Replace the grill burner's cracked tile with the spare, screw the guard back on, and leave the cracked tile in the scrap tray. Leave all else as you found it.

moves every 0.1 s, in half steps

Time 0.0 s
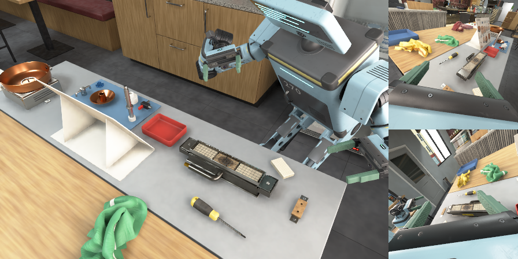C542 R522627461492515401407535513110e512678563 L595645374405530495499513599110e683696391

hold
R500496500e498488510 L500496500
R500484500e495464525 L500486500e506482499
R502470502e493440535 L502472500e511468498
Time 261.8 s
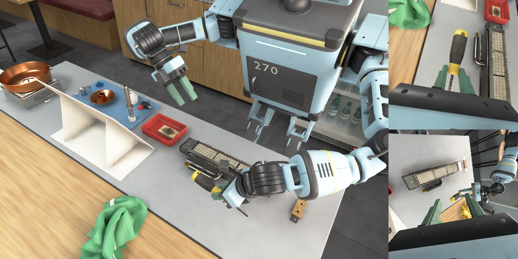C542 R494627422552577462562436456056e449618511 L513677369452580537561500579026e616627366

L492594462480502478500
L495588474489500485500
L499572487495500493500
L501548496
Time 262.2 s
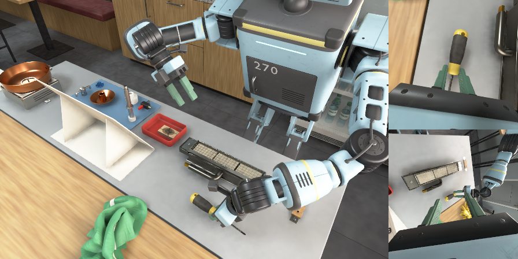C542 R494627422552577462562436456056e449618511 L512694365461587531562499579026e606631371

L500530502
L500520502
L500514502
hold
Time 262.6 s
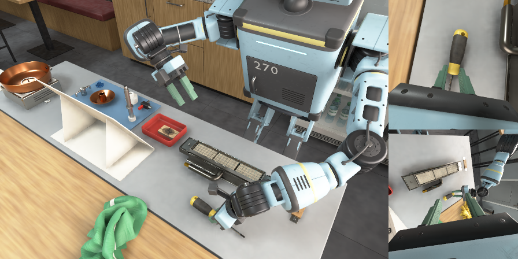C542 R494627422552577462563436456056e449618511 L512697365460586531561500579026e605633372

L500508500
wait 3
R498500498
R496500497
hold
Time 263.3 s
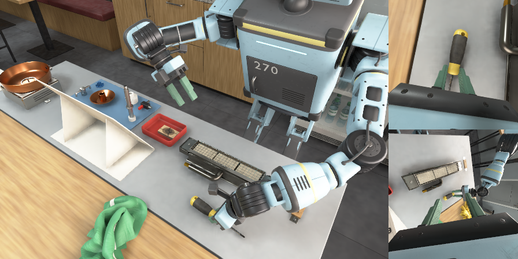C542 R494627422552577462562436456056e449618511 L512697365460586531562500579026e605633372

hold
hold
L500500500500500500500
hold
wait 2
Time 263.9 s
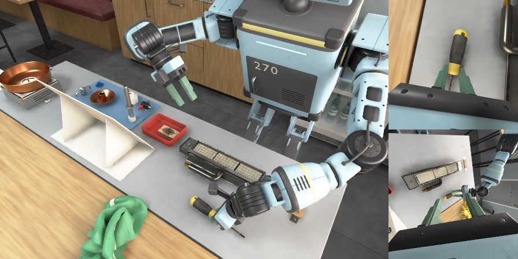C542 R494627422552577462562436456056e449618511 L512697365460586531562500579026e605633372

L498500500500500500516
hold
L500500500
hold
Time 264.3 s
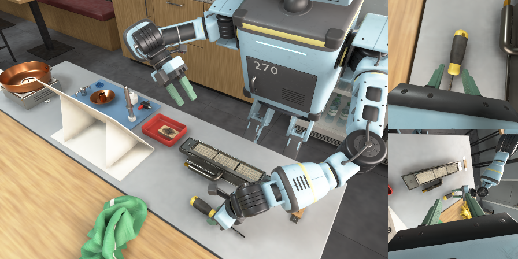C542 R494627422552577462562436456056e449618511 L512697365460586531562500579042e605633372

L505494497
L512478490
L522456480500500500506
L534432474
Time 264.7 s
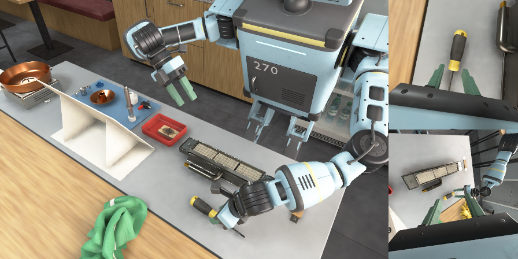C542 R494627422552577462562436456056e449618511 L515692363460586531562500579044e608630370

L539418471500500500519
L539416469
L534422472500500500508
L527442479
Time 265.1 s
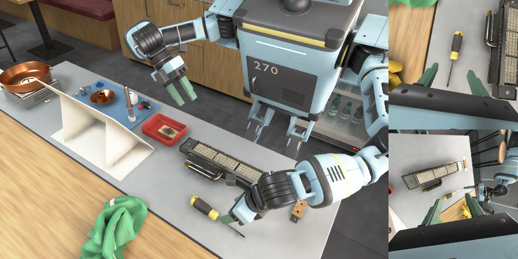C542 R494627422552577462562436456056e449618511 L523675356460587530561501579070e617622365

L517464487
L507484495
hold
hold
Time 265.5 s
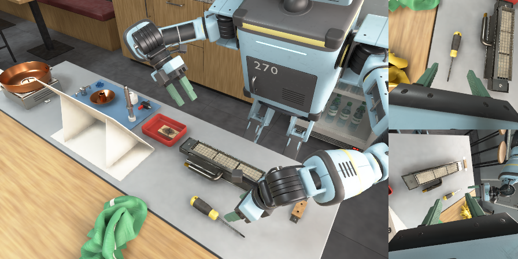C542 R494627422552577462562436456056e449618511 L525670355460587531562500579070e619620364

L500500498
hold
hold
hold
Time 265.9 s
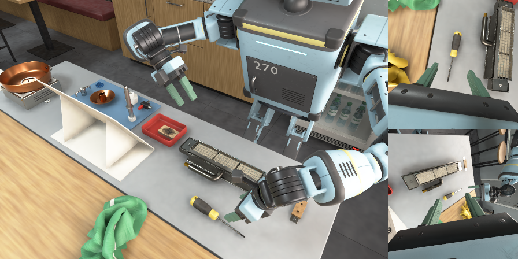C542 R494627422552577462562436456056e449618511 L525670355460587531562500579070e619620364

hold
hold
hold
hold
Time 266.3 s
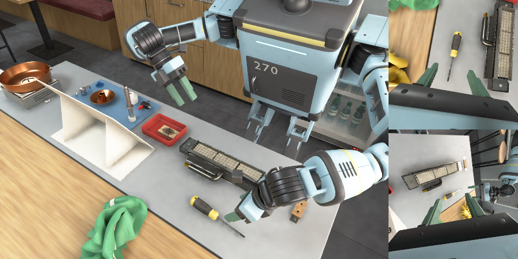C542 R494627422552577462562436456056e449618511 L525670355460587531561500579070e619620364

done
